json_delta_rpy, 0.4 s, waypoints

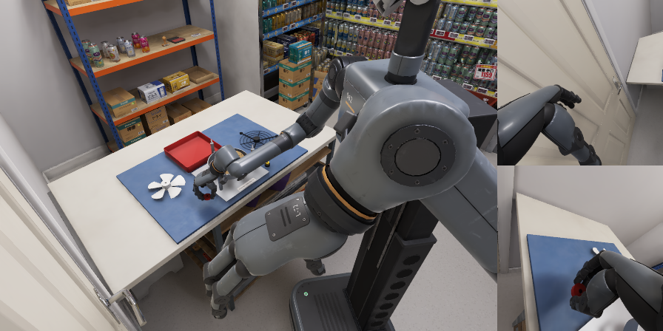R 569 -261 72, -1 2 -100, 97 -23 -1, 22, tips 16 25 123, 25 62 124, 6 65 125, -14 43 56. L 429 416 615, 0 0 -100, -100 0 0, 96, tips 17 13 122, 29 -106 123, 6 -107 125, -18 -107 121. Base. Camera 459 601 946, -6 -76 -65, -99 12 -5

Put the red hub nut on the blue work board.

{"right": {"position": {"x": 0.0, "y": 0.4, "z": -40.1}, "rotation": {"roll": -0.8, "pitch": -0.2, "yaw": -11.4}, "grip": 0.08, "thumb": {"thumb_x": 0.0, "thumb_y": 5.0, "thumb_z": -1.0}, "index": {"index_x": 0.0, "index_y": -2.0, "index_z": 0.0}, "middle": {"middle_x": 0.0, "middle_y": -3.0, "middle_z": -1.0}, "ring": {"ring_x": 0.1, "ring_y": 0.0, "ring_z": -0.1}}, "left": {"position": {"x": 0.3, "y": -0.3, "z": -0.1}}}
